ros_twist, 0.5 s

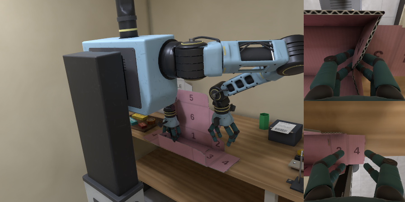R 354 -179 913, 12 1 -99, -6 -100 -2, 45, tips 19 -31 131, 19 31 131, -19 31 131, -19 -31 131. L 372 128 817, 0 -1 -100, 7 100 -1, 0, tips 17 6 129, 19 -6 130, -19 -4 130, -19 9 128. Base. Camera -489 -631 1410, 66 68 -31, 69 -72 -10

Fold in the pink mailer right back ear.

right_twist: {linear: {x: 0.017, y: -0.032, z: -0.010}, angular: {x: 0.01, y: 0.07, z: 0.01}}
right_gripper: {position: 0.046}
right_thumb: {thumb_x: 0.000, thumb_y: 0.000, thumb_z: 0.000}
right_index: {index_x: 0.000, index_y: 0.000, index_z: 0.000}
right_middle: {middle_x: 0.000, middle_y: 0.000, middle_z: 0.000}
right_ring: {ring_x: 0.000, ring_y: 0.000, ring_z: 0.000}
left_twist: {linear: {x: 0.000, y: 0.000, z: 0.000}, angular: {x: 0.00, y: 0.00, z: 0.00}}
left_gripper: {position: 0.000}
left_thumb: {thumb_x: 0.000, thumb_y: 0.000, thumb_z: 0.000}
left_index: {index_x: 0.000, index_y: 0.000, index_z: 0.000}
left_middle: {middle_x: 0.000, middle_y: 0.000, middle_z: 0.000}
left_ring: {ring_x: 0.000, ring_y: 0.000, ring_z: 0.000}
cmd_vel: {linear: {x: 0.000, y: 0.000}, angular: {z: 0.000}}
